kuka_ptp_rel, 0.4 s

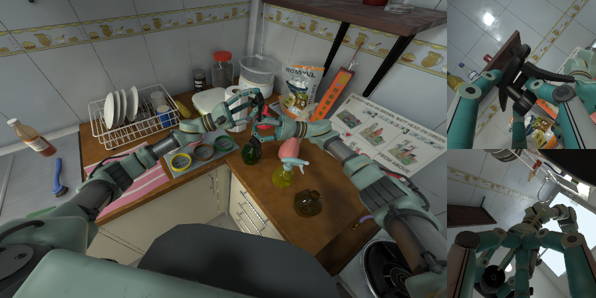R joints 58 23 -60 57 -54 79 -26, 593 1 258, -5 100 0, -100 -5 0, 2, tips 0 -10 132, 7 5 133, -7 5 133. L joints 45 30 -51 90 -18 33 125, 584 2 360, 32 -87 37, -79 -46 -40, 42, tips 0 14 149, 30 -21 154, -29 -23 153. Torso joints 500. Base. Head 11 49. Camera 105 15 673, 64 13 -75, 19 -98 0

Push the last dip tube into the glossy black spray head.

R: PTP_REL {A1 0.15, A2 0.19, A3 0.24, A4 0.70, A5 0.19, A6 -0.37, A7 0.51}
R: GRIP(0.0)
L: PTP_REL {A1 0.02, A2 -0.02, A3 -0.01, A4 -0.05, A5 0.00, A6 0.02, A7 -0.01}
L: GRIP(27.1)
